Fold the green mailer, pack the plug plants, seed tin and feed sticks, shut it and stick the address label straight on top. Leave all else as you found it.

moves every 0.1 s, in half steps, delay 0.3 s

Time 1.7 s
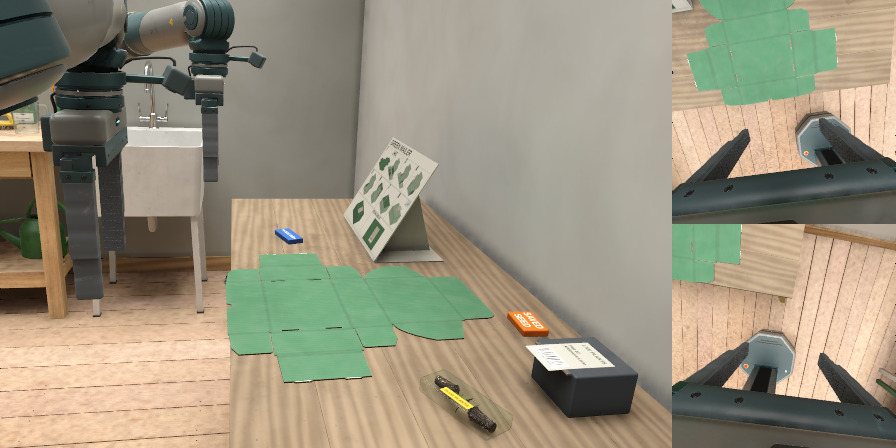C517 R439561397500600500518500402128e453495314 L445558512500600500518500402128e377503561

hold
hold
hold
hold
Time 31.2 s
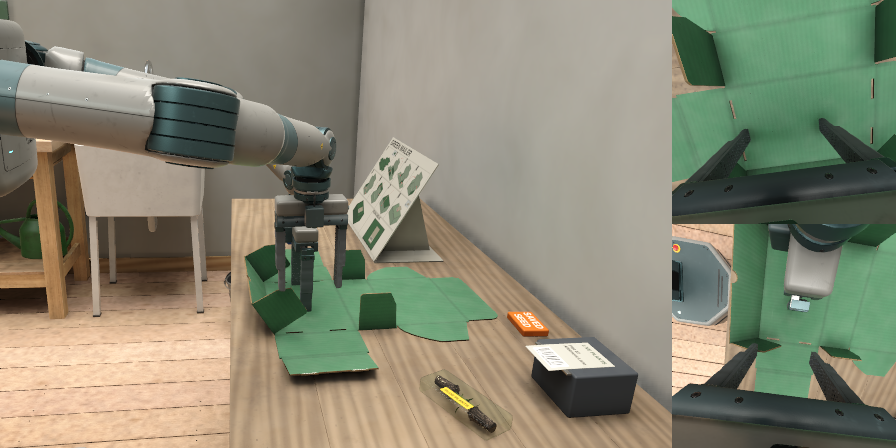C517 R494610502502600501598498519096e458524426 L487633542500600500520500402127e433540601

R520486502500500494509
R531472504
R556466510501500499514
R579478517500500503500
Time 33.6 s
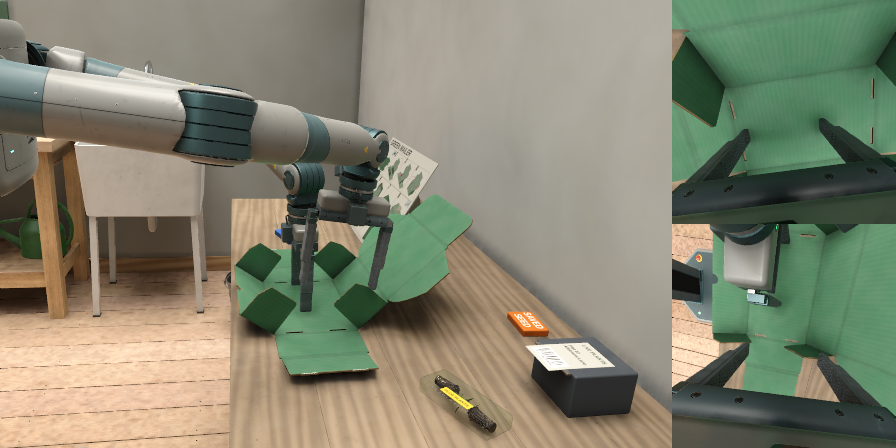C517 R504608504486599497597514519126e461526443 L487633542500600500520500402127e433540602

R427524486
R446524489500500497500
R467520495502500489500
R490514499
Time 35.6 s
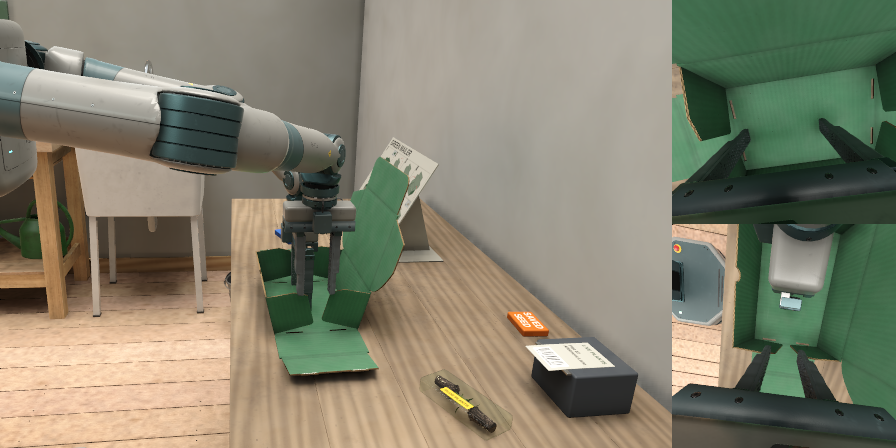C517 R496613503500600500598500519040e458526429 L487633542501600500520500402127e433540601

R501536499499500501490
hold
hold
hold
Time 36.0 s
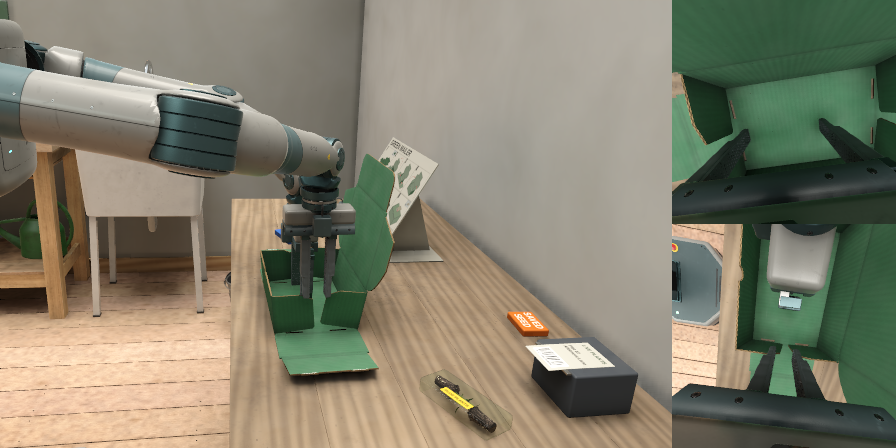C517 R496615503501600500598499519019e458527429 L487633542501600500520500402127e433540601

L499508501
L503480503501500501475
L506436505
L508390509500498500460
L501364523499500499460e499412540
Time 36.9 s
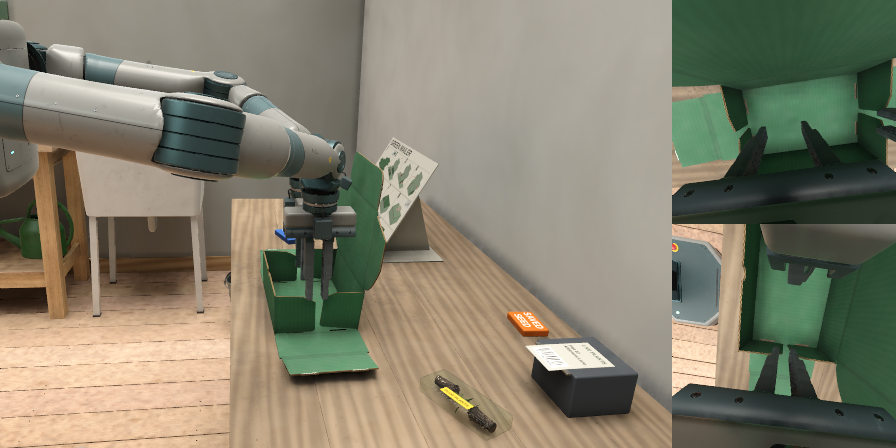C517 R496615503500600500598500519018e458528429 L488617544501600500520500402048e433531605

L465498638499500501491
L464506639
L462508641500500500494
L464508639
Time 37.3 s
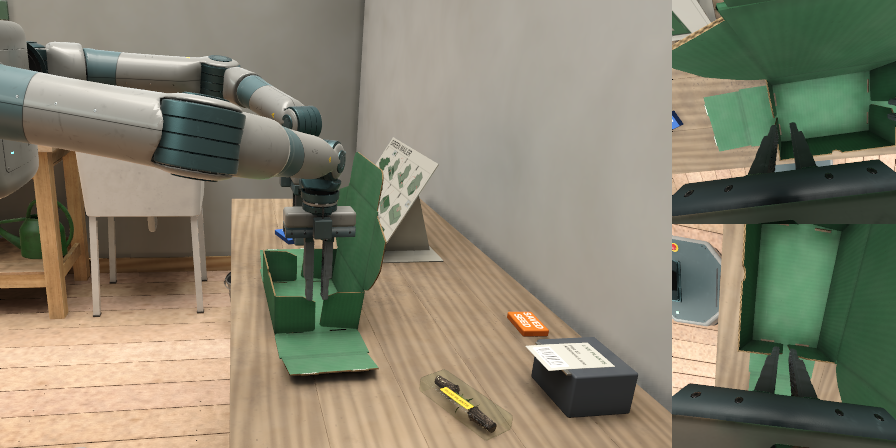C517 R496615503500600500598500519018e458528429 L483607561500600500520500402013e428522619

L464510639501500501495
L466524634499500501500e429508579
L467542626496500502500e432516570
L473568608493500499500
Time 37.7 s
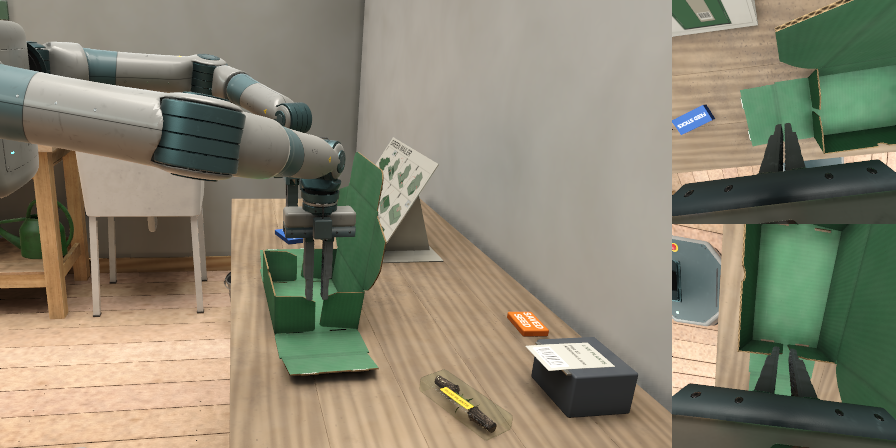C517 R496615503500600500598500519018e458528429 L478608581501600500520500402005e417522638

L481586585489500498500
L489594554489500498500
L495590530490500496500
L499576510494500497500
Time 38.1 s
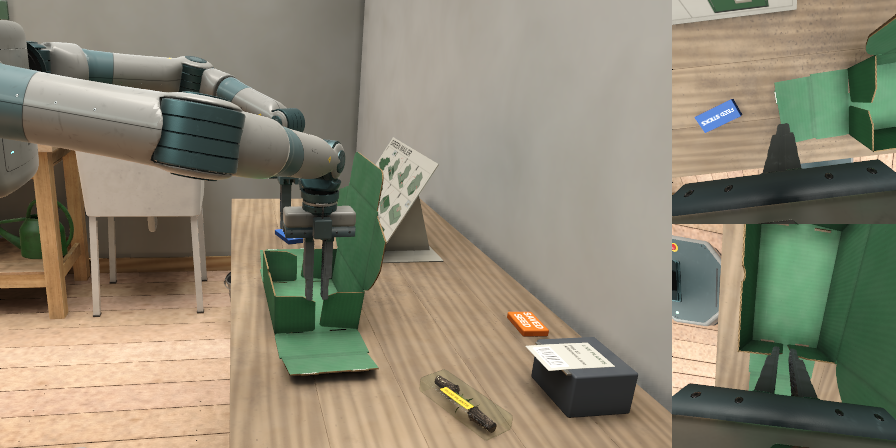C517 R496615503500600500598500519018e458528429 L472616605501600497520497402000e405525651

L501558496494500497500
L505532480493500499500
L507508471489500498500
L508484467483500495500
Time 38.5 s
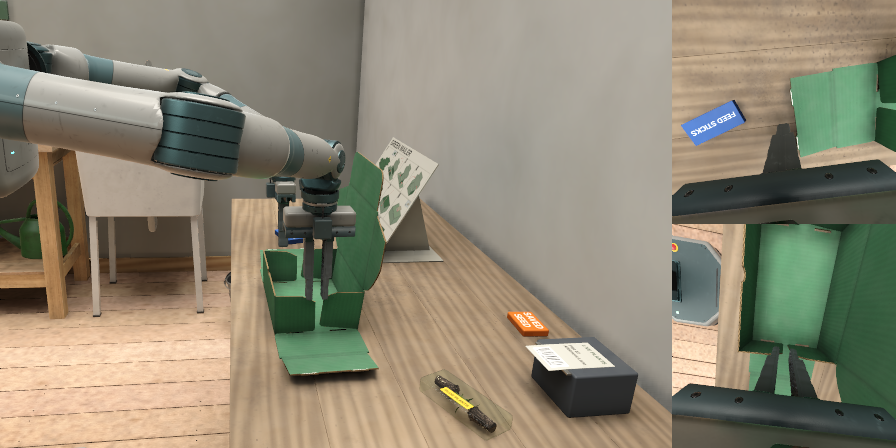C517 R496615503500600500598500519018e458528429 L471630611502600491520491402000e399533654

L508470467476498494500
L509460463473498494500
L511458451473500494500
L514462437477500496500
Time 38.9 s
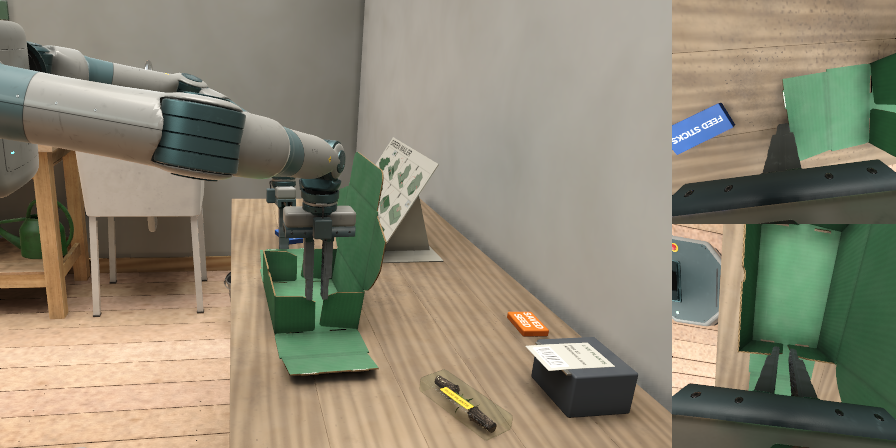C517 R496615503500600500598500519018e458528429 L472631607504599484520483403000e399536654

L516470425483500495500e511498491
L514486427
L514498437
L508512449497500500500
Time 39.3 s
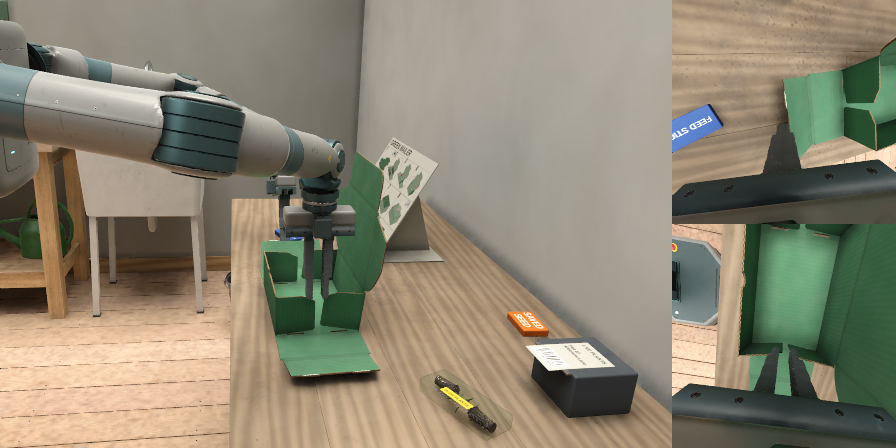C517 R496615504501600500598499519019e458528429 L474624600506595470520469407000e396536656

L507518456
L506498463
L507472468
L507452466
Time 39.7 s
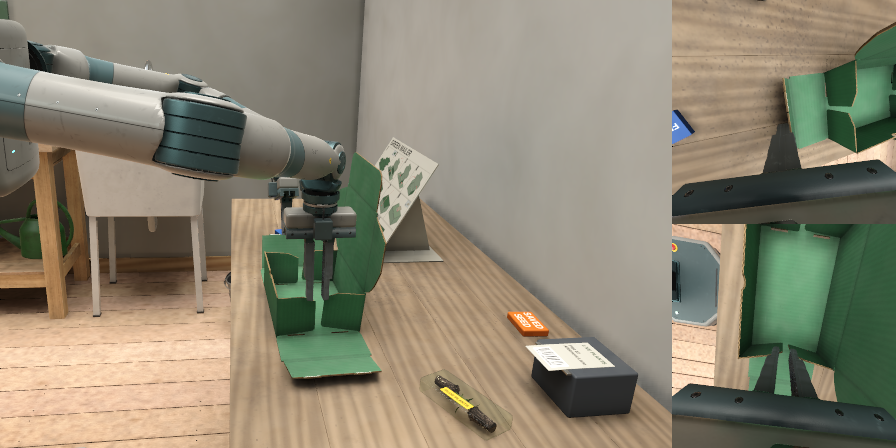C517 R496616503500600501598499519019e458528429 L476624590507594467519466408000e400537653

L508446459499500499510
L509450454
L510454450499500499514
L512464444
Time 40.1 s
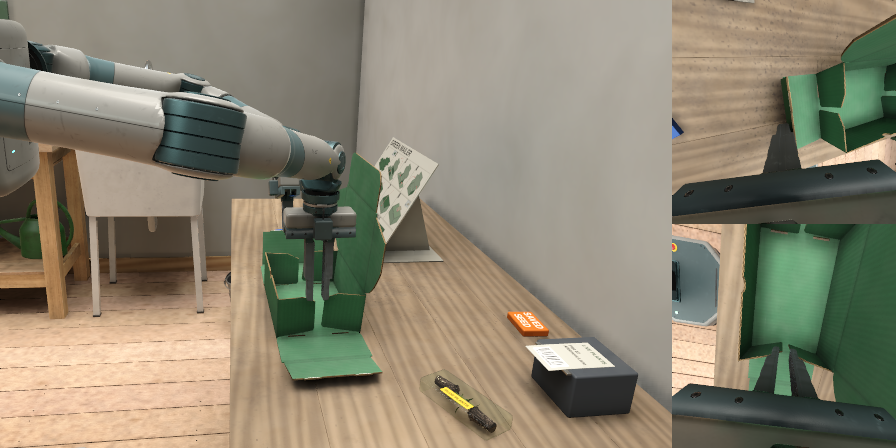C517 R496616503500600500598499519019e458528429 L477620586507594467520466408003e402536651

L514472440500502500513
L515484435
L513492434500500500507
L513498434e539496460
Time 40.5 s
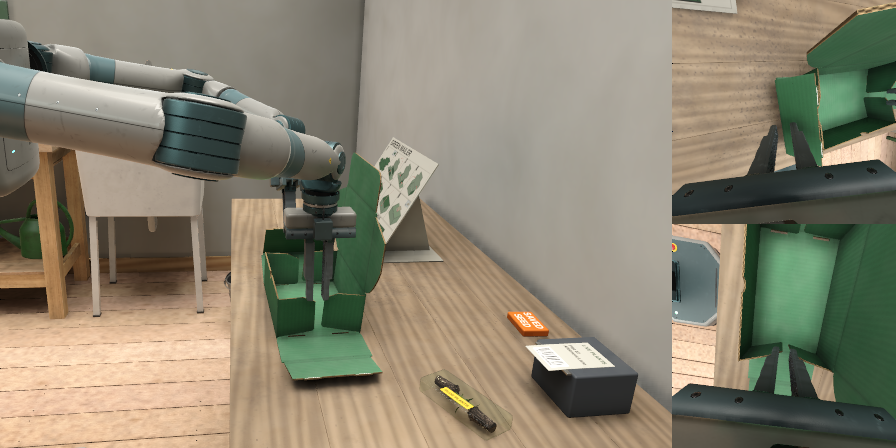C517 R496616503501600501598499519019e458528429 L478614579507594466519466408023e405533649

L512502436e535500461
L512506441e532504461
L510510447503500500508e532504461
L509516457507500495500e528502466
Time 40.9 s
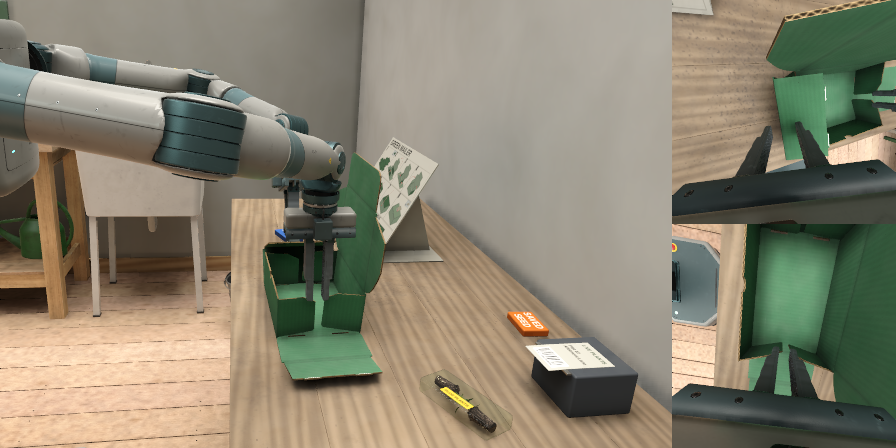C517 R496616503501600501598499519019e458528429 L480612568507594466519465408043e410532644

L505520467511500491500e521502473
L503516481
hold
hold
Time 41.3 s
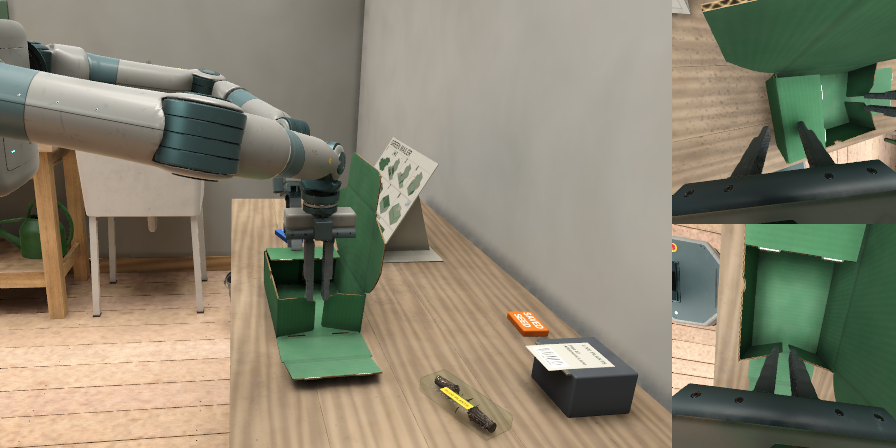C517 R496616503501600501598499519019e458528429 L482613559509594468519467408051e415532638

hold
L499504499
hold
L500508497505500497500
L501512493509500492500
L502518486516498485500
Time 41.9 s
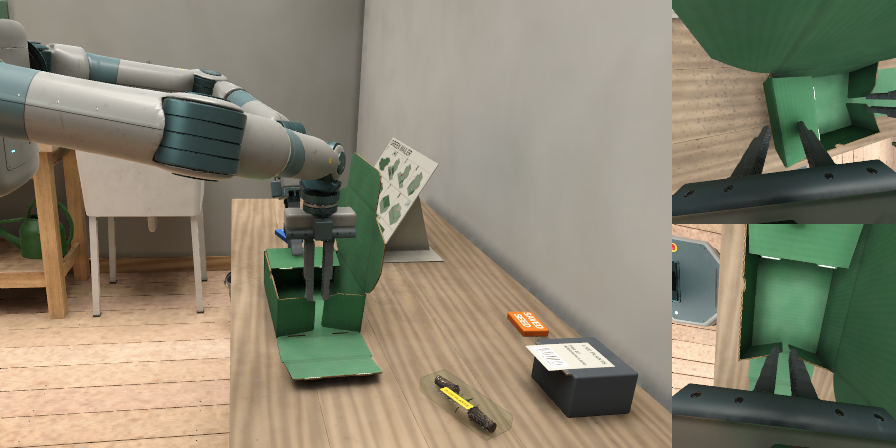C517 R496616503500600501598499519019e458528429 L482614558511595470518469407051e417532636

L502522483523496477500
L502524486528496472497
L500524494530496470500
L497522503531494471489
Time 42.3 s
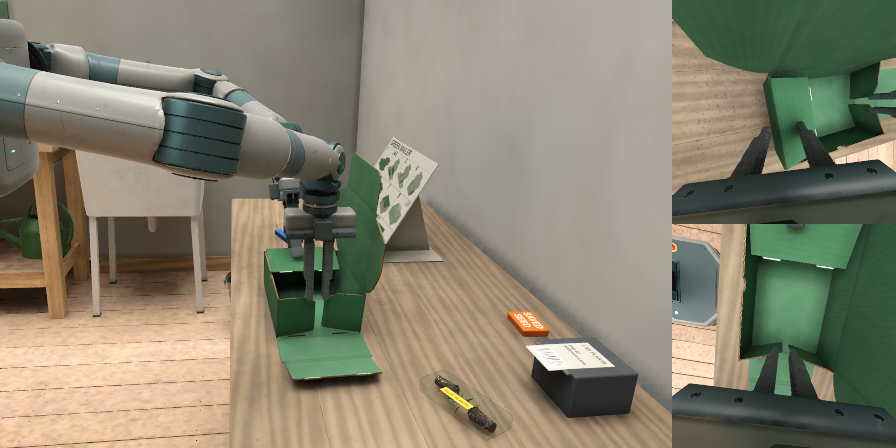C517 R496616503501600501598499519019e458528429 L483616557515595474517472406051e417531635

L496520510531492471500
L495518517531490471477
L493518526531490471500
L494514522524492476471
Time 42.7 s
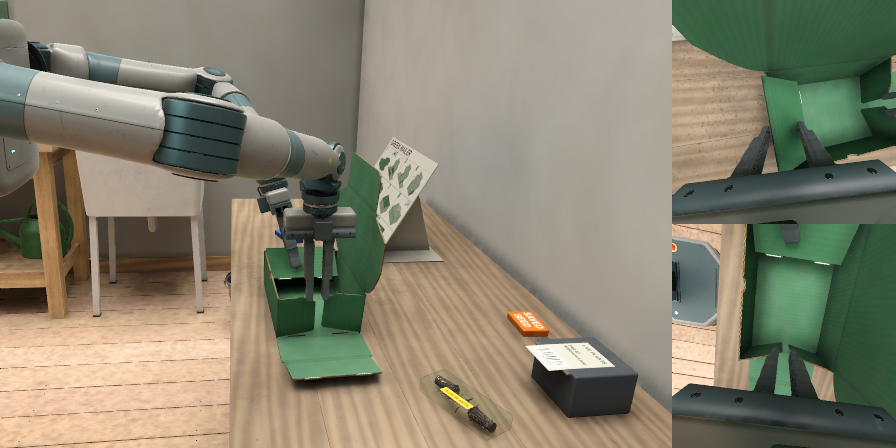C517 R496616503500600501598499519019e458528429 L483620555531594490516484403051e420531632

L494512519516494485500
hold
hold
R497508495
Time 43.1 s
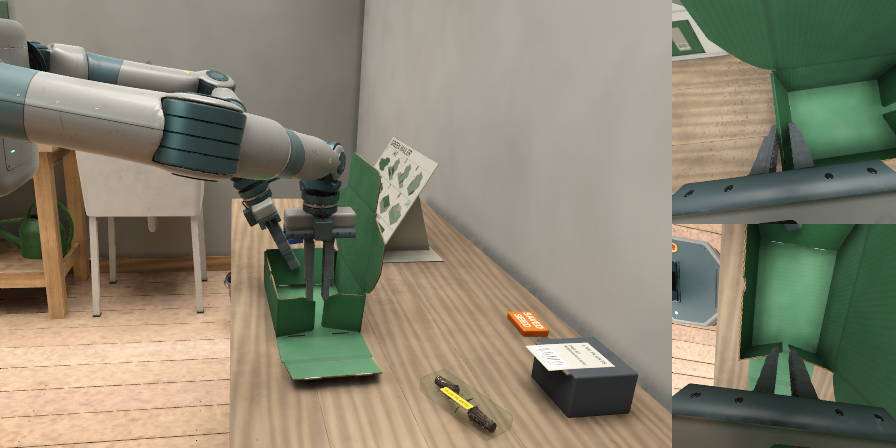C517 R496616503501600501598499519019e458528429 L482622559547588508520498402013e422533628

R498484493
R495460509499500501497
R494438537
R491436576500498500496
